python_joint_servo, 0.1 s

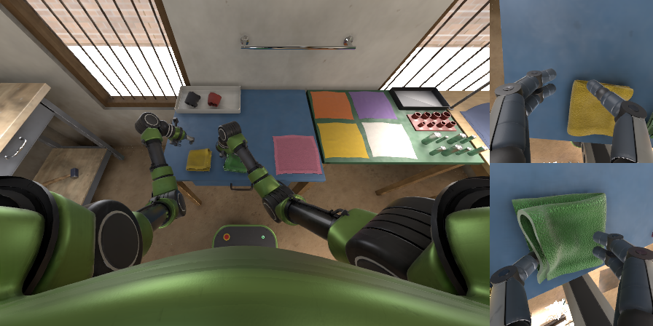R joints -33 22 81 15 -89 132, 514 55 799, -4 -33 -94, -12 -93 33, 59, tips 0 -39 146, 12 38 147, -12 38 147. L joints 21 17 92 44 -105 79, 590 325 840, 24 1 -97, 3 -100 0, 42, tips 0 31 146, 12 -29 147, -12 -29 147. Torso joints 589. Base. Head 0 63. Camera 97 2 1575, 45 0 -89, 0 -100 0
right.servo_j([-0.580, 0.380, 1.409, 0.267, -1.548, 2.303])
right.gripper.move(0.059)
right.move_thumb(0.000, -0.039, 0.146)
right.move_index(0.012, 0.038, 0.147)
right.move_middle(-0.012, 0.038, 0.147)
left.servo_j([0.365, 0.299, 1.598, 0.767, -1.841, 1.386])
left.gripper.move(0.042)
left.move_thumb(0.000, 0.031, 0.146)
left.move_index(0.012, -0.029, 0.147)
left.move_middle(-0.012, -0.029, 0.147)
torso.move(0.589)
base.move(0.000, 0.000, 0.000)
head.move(0.001, 1.101)

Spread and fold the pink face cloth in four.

right.servo_j([-0.607, 0.419, 1.356, 0.244, -1.546, 2.327])
right.gripper.move(0.060)
left.move_thumb(0.000, 0.030, 0.146)
head.move(0.003, 1.100)
